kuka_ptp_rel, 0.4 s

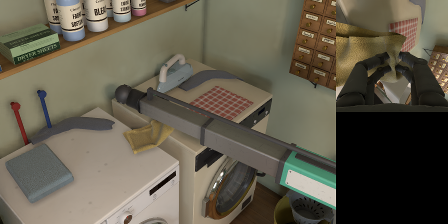R joints -8 248 248 -48 -105 100, 979 -43 116, -15 -75 -65, -8 -65 76, 5, tips 18 -10 144, 18 11 146, -18 14 147, -18 -8 143. Torso joints 797. Camera 73 839 1062, 57 -56 -60, -71 -70 -2

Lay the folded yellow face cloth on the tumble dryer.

PTP_REL {A1 4.21, A2 -26.7, A3 -26.8, A4 -4.37, A5 4.84, A6 -2.80}
GRIP(0.0)
